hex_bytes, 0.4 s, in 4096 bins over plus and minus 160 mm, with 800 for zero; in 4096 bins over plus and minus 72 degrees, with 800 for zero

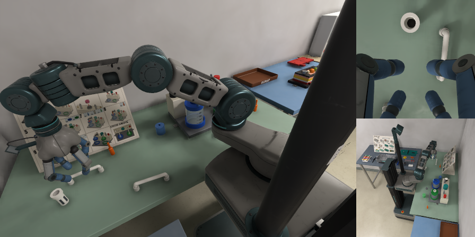R -365 413 336, -2 100 -1, 31 1 95, 51, tips 0 -35 157, 35 0 158, 0 35 157, -35 0 158. Base. Camera 534, -5 59 81, 100 9 0

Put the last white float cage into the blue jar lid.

A2853693880A8097F4ADB800800800800800800800800800800800800800800800
